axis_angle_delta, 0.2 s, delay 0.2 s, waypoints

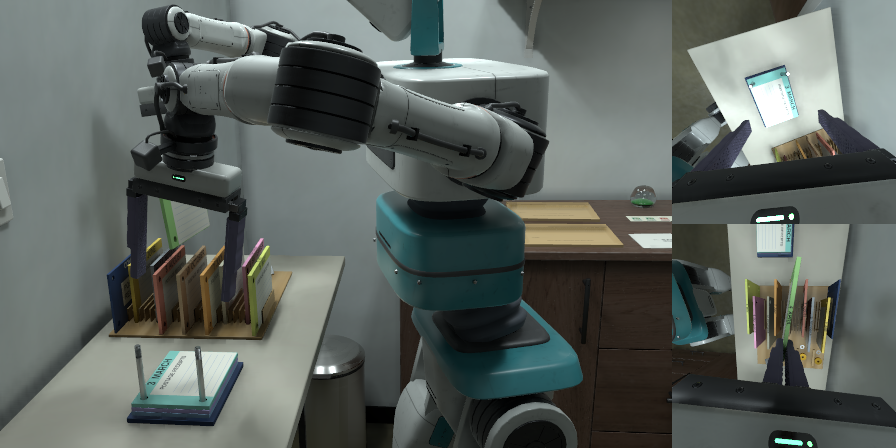R 431 -184 236, -10 8 -99, 92 -36 -12, 5. L 442 118 168, 14 -12 -98, 90 -40 18, 122. Base. Camera 360 1019 505, -14 -95 -29, -99 15 -3

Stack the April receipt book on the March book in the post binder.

right position: -1.8 11.0 1.9; rotation: 0.43 0.60 -0.67 28.0; gripper: 0.0
left position: -1.0 -1.5 5.3; rotation: -0.47 -0.62 -0.63 24.2
base: 0.0 0.0 0.0
